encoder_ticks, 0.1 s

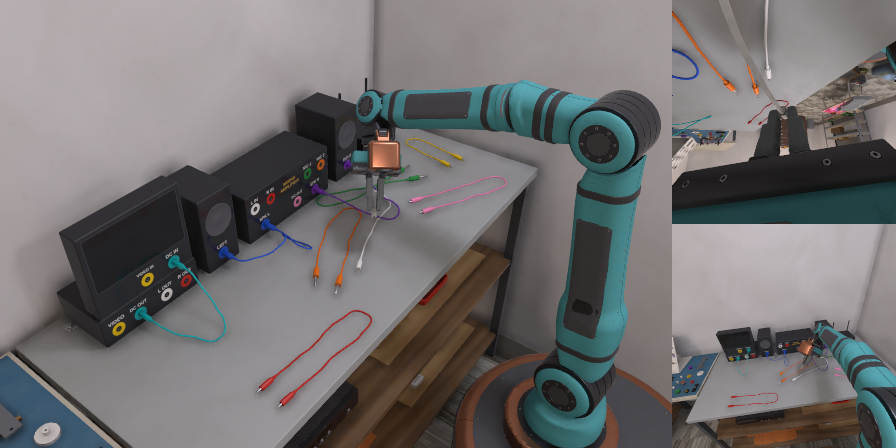R joints 10 1 108 32 99 -141, 573 25 127, -32 60 -73, -81 -57 -10, 11. Camera -19 1035 955, 46 -66 -60, -83 -56 -2
2167,2064,3277,2415,3175,445,11

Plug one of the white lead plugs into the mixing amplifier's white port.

2211,2021,3221,2405,3164,476,0
